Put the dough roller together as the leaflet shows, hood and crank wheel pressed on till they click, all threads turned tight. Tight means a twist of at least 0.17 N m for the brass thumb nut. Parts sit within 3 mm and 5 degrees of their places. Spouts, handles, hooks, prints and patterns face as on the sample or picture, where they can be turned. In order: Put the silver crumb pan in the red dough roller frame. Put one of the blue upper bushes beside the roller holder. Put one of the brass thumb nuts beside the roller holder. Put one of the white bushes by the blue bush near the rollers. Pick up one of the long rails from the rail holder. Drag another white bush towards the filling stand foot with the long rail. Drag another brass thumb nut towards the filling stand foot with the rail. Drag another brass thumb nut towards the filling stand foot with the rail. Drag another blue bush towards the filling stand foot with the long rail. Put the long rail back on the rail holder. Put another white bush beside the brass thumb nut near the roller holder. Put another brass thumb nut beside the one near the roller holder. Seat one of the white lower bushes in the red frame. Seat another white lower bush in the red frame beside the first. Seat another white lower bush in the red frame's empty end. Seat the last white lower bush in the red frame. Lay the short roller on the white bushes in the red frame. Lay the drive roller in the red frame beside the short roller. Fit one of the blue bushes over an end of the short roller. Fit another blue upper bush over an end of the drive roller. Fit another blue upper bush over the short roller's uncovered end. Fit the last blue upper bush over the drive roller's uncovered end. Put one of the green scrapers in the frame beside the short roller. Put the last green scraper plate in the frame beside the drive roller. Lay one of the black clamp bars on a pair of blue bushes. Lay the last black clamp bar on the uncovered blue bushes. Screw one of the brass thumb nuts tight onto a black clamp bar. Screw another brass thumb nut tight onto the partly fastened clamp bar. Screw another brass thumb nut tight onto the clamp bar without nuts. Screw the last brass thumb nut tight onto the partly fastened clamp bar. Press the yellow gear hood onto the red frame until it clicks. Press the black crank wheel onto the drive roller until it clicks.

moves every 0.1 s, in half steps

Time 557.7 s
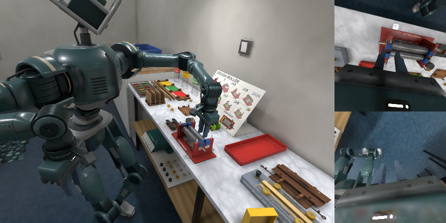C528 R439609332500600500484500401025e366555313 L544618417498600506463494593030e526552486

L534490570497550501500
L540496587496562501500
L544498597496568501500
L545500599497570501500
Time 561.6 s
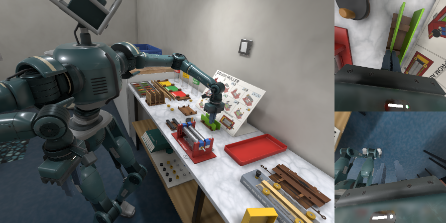C528 R439609332500600500484500401025e366555313 L570641478500600500591500541002e516562524

L498488499
L498472499
L498456499
L498444499
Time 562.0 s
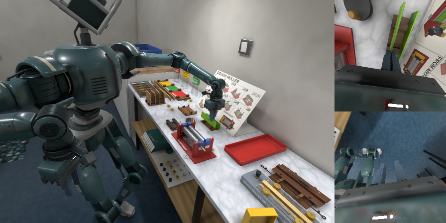C528 R439609332500600500484500401025e366555313 L570634478500600500591500541002e516560526

L500422500e494468513
L499404497e496462511
L492402485e497460503
L487412470e501470496
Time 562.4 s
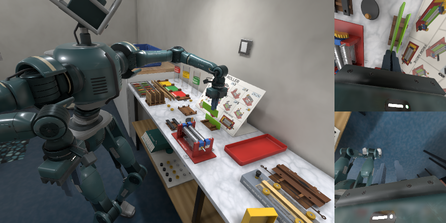C528 R439609333500600500484500401025e367555313 L569615476500600500591500541002e515553527

L480436451
L477464444
L478488446
L479498449
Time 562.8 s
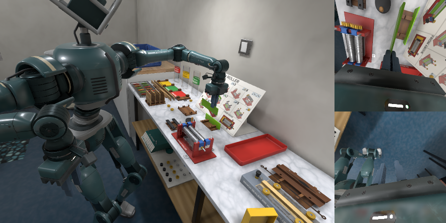C528 R439609332500600500484500401025e367555313 L565608465500600500591500541002e517550524

L473502434
L466500417
L464500412
L468500420
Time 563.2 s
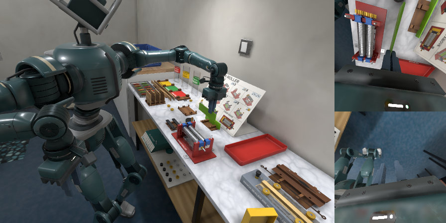C528 R439609332500600500484500401025e367555313 L558608449500600501591500541002e521550515

L475500437e513492460
L480502451
L478506446
L474514439
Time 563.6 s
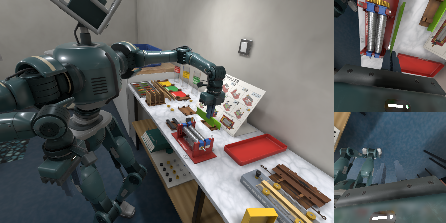C528 R439609333500600500484500401025e367555313 L553609436500600500591500541002e523549507

L480520451
L491522476
L498516493
hold
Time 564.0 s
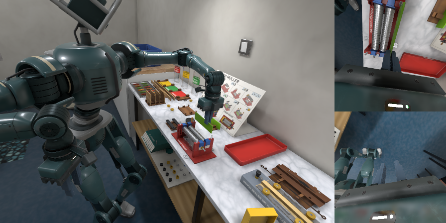C528 R439609333500600500484500401025e367555313 L551613432500600500591500541002e525551501

L500500500
hold
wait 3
L499512502
L497526501
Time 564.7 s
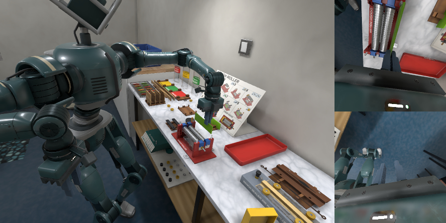C528 R439609332500600500484500401025e366555313 L551615432500600500591500541002e525551502

L497534501
L498530499500498500500
L500526500
L500518500
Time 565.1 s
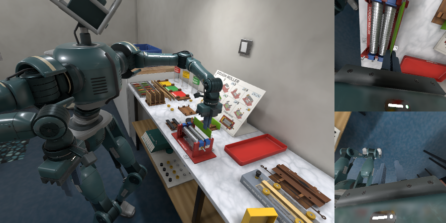C528 R439609332500600500484500401025e366555313 L551621432500600500591500542002e525554501

L500510500
hold
hold
hold
L500508500
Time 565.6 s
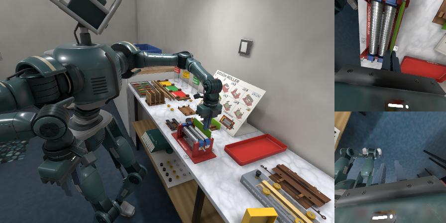C528 R439609332500600500484500401025e366555313 L551621432500600500591500542002e525555501

L500516500
L500520500
L500518500
L500516500
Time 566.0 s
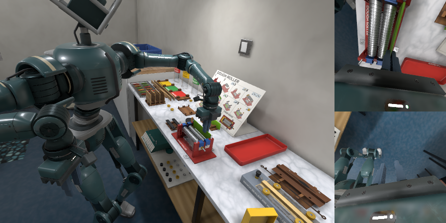C528 R439609332500600500484500401025e366555313 L551625432500600501591500542002e525556501

L500514500
hold
hold
hold
L500506500
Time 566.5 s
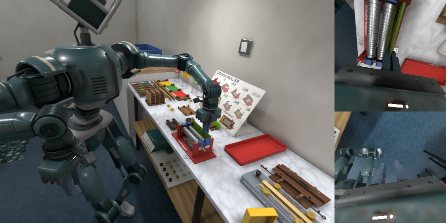C528 R439609332500600500484500401025e366555313 L551627432500600500591500541002e525557501

L500514500
L500520500
L500522500
L500518500
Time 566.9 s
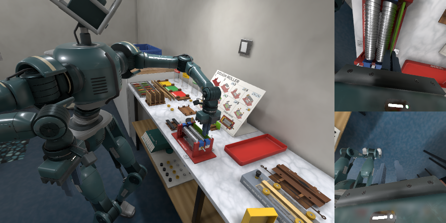C528 R439609332500600500484500401025e366555313 L551630432500600500591500542002e525559500

L500514500
hold
hold
hold
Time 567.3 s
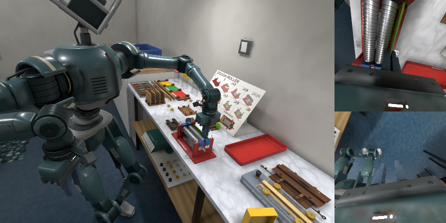C528 R439609332500600500484500401025e366555313 L551632432500600500591500542002e525560500

L502498501500500500510
L504494501
L500484500
L499474497
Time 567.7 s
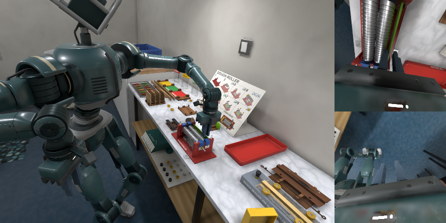C528 R439609332500600500484500401025e366555313 L551631432500600500591500542012e525559500

L502454501
L502442501
L501448503
L502466507500500500521
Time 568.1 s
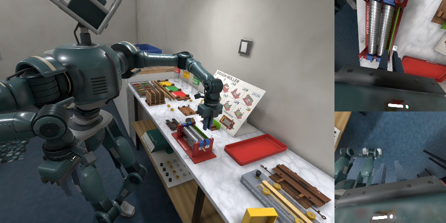C528 R439609332500600500484500401025e366555313 L551620432500600500591500542012e525555502

L513480523e497486516
L523488544e492484531
L530492554e492494537
Re500500500 L530496556e490500537
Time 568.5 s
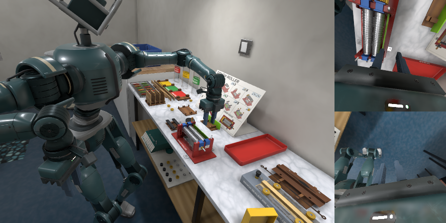C528 R439609332500600500484500401025e366555313 L555617440500600500591500542033e523553507

L529498552
L527502551
L537498565
L546500583
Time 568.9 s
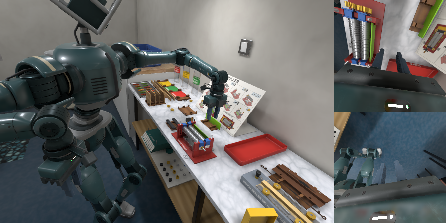C528 R439609332500600500484500401025e366555313 L562617452500600500591500542033e521553514

L549502588500502500500
L545500580
L534500562
L526502549
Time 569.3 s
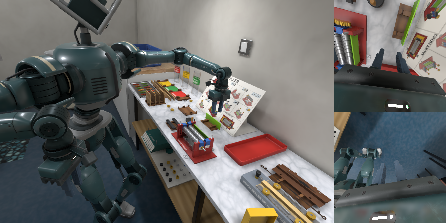C528 R439609332500600500484500401025e366555313 L571617468500600500591500541033e518554521

L527510551
L534522558
L529542552
L521558539
